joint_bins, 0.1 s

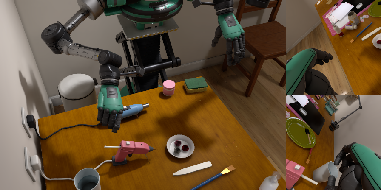R joints 57 61 -41 103 28 -68 37, 630 -376 183, 26 -30 -92, 95 -7 29, 14, tips 17 26 106, 17 68 108, 6 43 74, -10 40 66, -22 39 59. L joints 96 39 -66 113 60 -98 65, 518 82 284, 0 0 -100, -100 0 0, 96, tips 15 12 123, 21 -106 124, 4 -106 125, -13 -107 122, -28 -104 102. Torso joints 207. Camera 1167 -467 873, -66 24 -71, 35 94 0

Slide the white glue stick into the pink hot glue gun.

done
